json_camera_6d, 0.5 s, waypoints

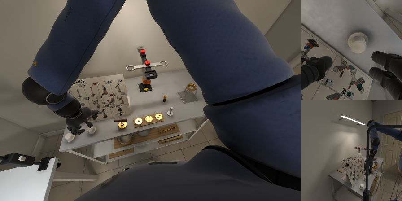R -374 133 596, -24 44 87, -61 63 -49, 66, tips 0 -45 176, 15 44 178, -15 43 178. Base. Camera 660, 0 -62 -78
{"arm": {"position": [-0.374, 0.133, 0.596], "rotation": [0.758, 0.643, -0.112, -0.605, 0.629, -0.488], "gripper": 0.066, "thumb": [0.000, -0.045, 0.176], "index": [0.015, 0.044, 0.178], "middle": [-0.015, 0.043, 0.178]}, "base": [0.000, 0.000, 0.000]}

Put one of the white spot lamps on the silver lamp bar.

{"arm": {"position": [-0.383, 0.145, 0.601], "rotation": [0.757, 0.645, -0.101, -0.603, 0.632, -0.487], "gripper": 0.066, "thumb": [0.000, -0.045, 0.176], "index": [0.015, 0.043, 0.178], "middle": [-0.015, 0.043, 0.178]}, "base": [0.000, 0.000, 0.000]}
